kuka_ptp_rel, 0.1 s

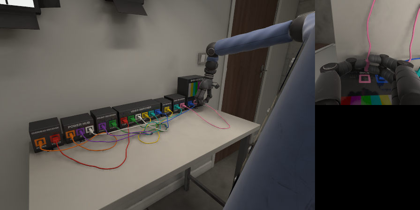R joints 115 62 -129 82 -69 18 17, 797 -646 51, 8 11 -99, -5 99 10, 3, tips 0 -14 158, 15 11 158, -15 12 160. Torso joints 660. Base. Camera 82 250 423, 77 -55 -33, -58 -81 0

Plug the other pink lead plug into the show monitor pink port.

PTP_REL {A1 -1.04, A2 0.20, A3 1.51, A4 -0.25, A5 -0.59, A6 -0.51, A7 -0.33}
GRIP(0.0)
